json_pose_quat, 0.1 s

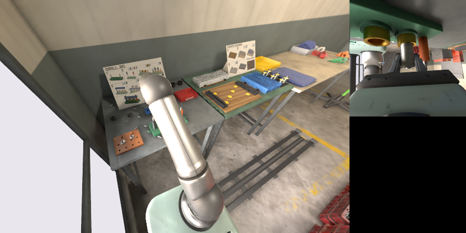R 492 -62 84, -66 -48 -58, 58 -81 0, 35. Base. Head -22 46. Camera 7 120 599, 64 -26 -72, -37 -93 0
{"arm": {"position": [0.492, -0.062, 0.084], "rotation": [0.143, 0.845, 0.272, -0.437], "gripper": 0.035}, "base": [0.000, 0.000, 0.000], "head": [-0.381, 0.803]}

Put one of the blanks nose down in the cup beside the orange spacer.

{"arm": {"position": [0.492, -0.062, 0.074], "gripper": 0.022}, "head": [-0.379, 0.803]}
